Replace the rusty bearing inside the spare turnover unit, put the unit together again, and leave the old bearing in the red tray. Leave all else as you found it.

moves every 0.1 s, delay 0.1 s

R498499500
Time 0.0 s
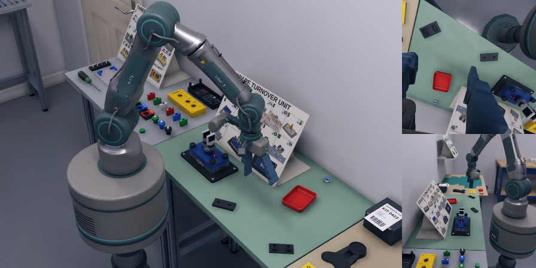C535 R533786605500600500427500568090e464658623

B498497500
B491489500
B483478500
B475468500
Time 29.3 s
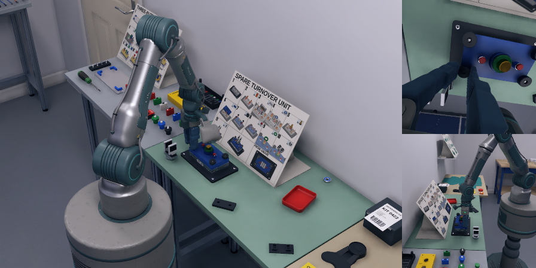C535 R486818686500600499546500411032e462674639

R495496496500548499500
R493495498500558499500
R493495499500560500500
R492495501500560500500
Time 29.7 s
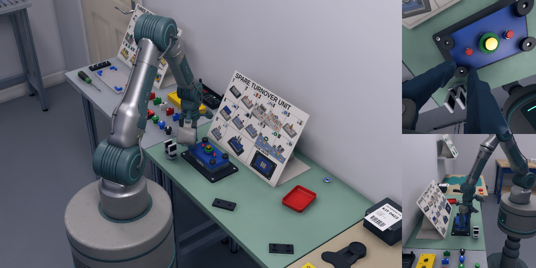C535 R483816685500600500469500405029e460672638

R492496502500560500500
R494497504501560500500
R495498505501560500500
R497498506500559500500
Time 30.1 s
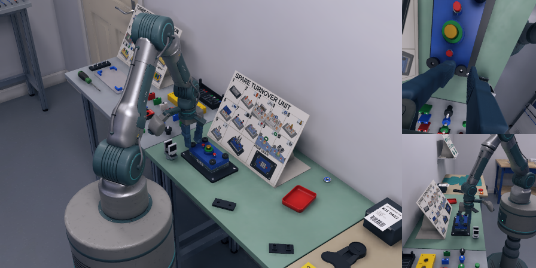C535 R481815687501600500406500465029e458672639

R499499507500559500500
R502499508501560500500
R503499506501560500500
R504499505501559500500
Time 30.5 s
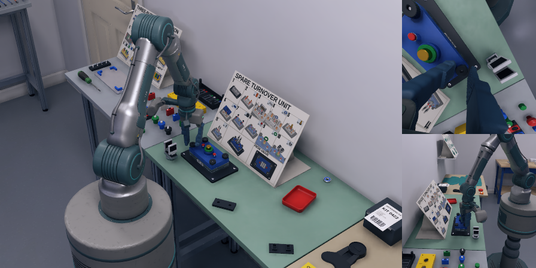C535 R481815690500600499414500551029e458673640

R505499505500559499500
R507499502500560499500
R508498500501560499500
R508498498501559499500
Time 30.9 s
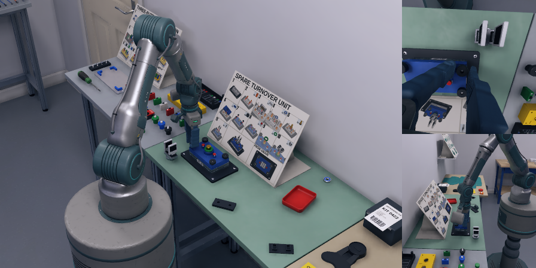C535 R484816692500600499487501599029e460674641

R507499497501559499500
R507500496500559499500
R506501495500560500500
R505502494500560499500
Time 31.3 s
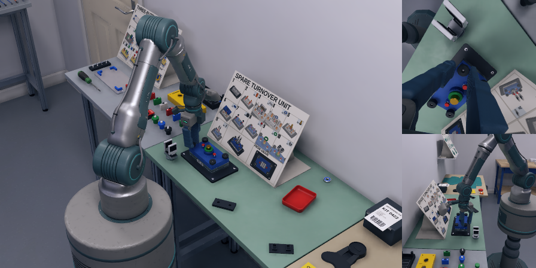C535 R487816691500600500569500572029e462675641

R503503492500559499500
R501503492500559499500
R500502493500555499500
R499500495500535500500
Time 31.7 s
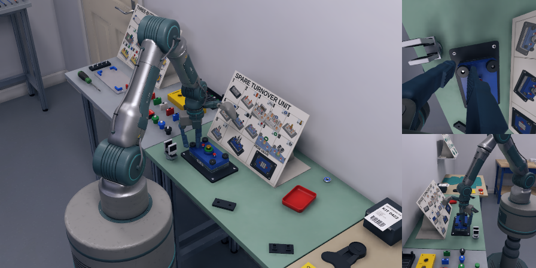C535 R488818688500600500600500494029e463675640

R499499497
R500499499499501500500
R500499499
hold
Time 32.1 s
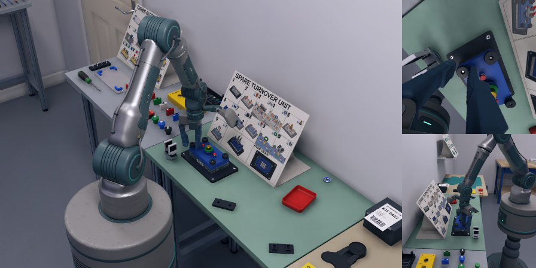C535 R488818688500600500599500483029e463675640

R499499498500500500471
hold
R499498499500496500500
R499498502501475500500
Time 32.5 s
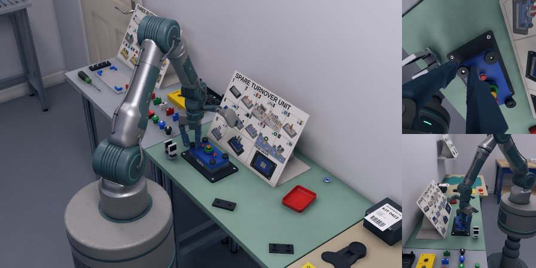C535 R487818688500600499599500485023e463675640

R499498504501452500500
R498498504500442501500
R497498504500440501500
R495498503500440501500
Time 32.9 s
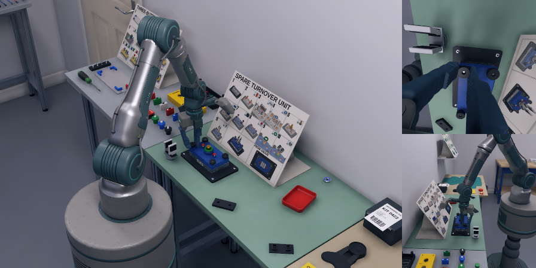C535 R487818690501600500580499560022e462675641

R494498502500441501500
R493498501500441502500
R493498499499441502500
R493498498499441501500
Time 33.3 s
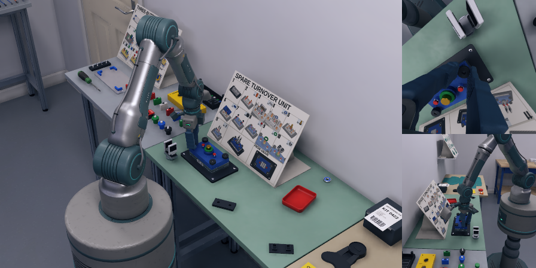C535 R485818691501600500504500600022e461675642

R493498496499440501500
R493498495499440501500
R494498493499441501500
R495498492499441501500
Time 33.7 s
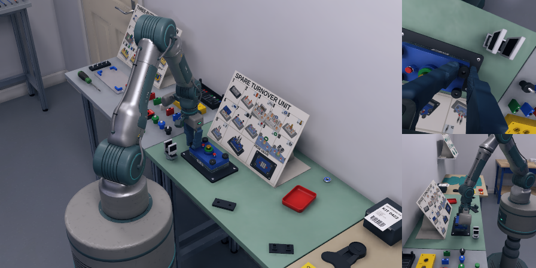C535 R483818691501600501424500565022e459674641

R496498491498441501500
R498498491498441500500
R499498490498441500500
R501498490499441500500
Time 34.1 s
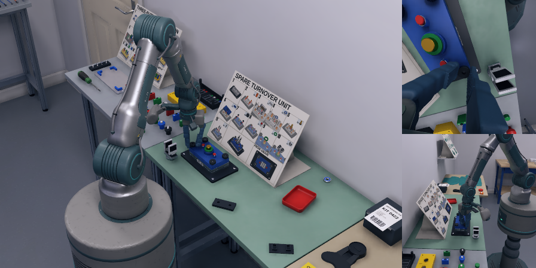C535 R482818689500600501402500481022e459674640

R502498491499441500500
R504498492499441500500
R505498493499441499500
R506498494499441499500
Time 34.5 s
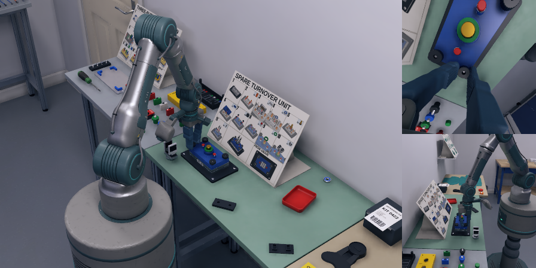C535 R483818686499600501453500411022e460673639

R506498496499441499500
R507498497500441499500
R506498498500445499500
R504498499500466499500
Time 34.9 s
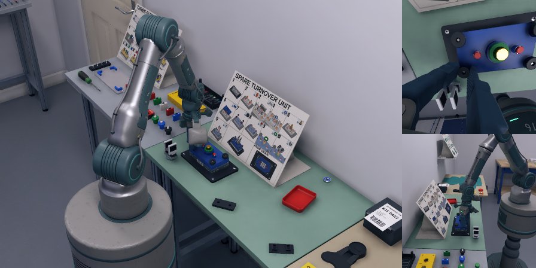C535 R485818686500600500538500407022e462674639

R502498498500488499500
hold
R501498498
R501498498500501500510
R501498497500501500507
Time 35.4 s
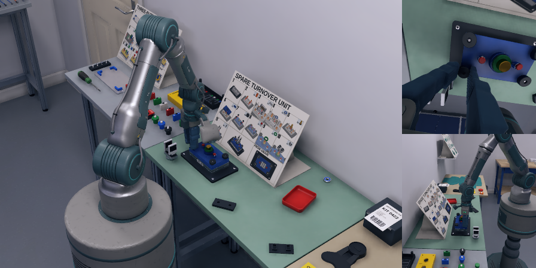C535 R486818686500600499548499412022e462674639

R501498496501505500500
R499497495501525500500
R495496496500547500500
R493496498499558499500
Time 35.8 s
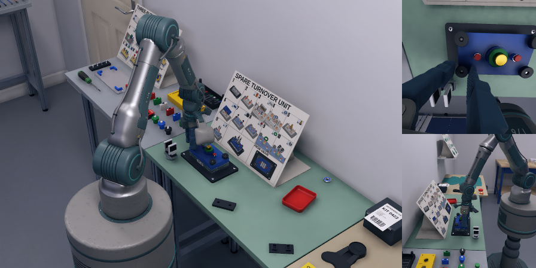C535 R485817685500600500514500401029e461673638

R492496500500560500500
R492496501500560500500
R493495501500560500500
R494496504500560500500
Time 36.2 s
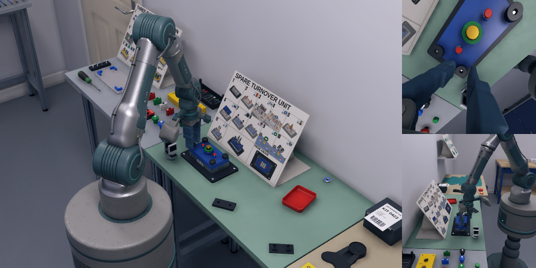C535 R482816685501600500431500428029e459672638

R495498506500560500500
R497500507500560500500
R499499507501560500500
R501498507501559500500
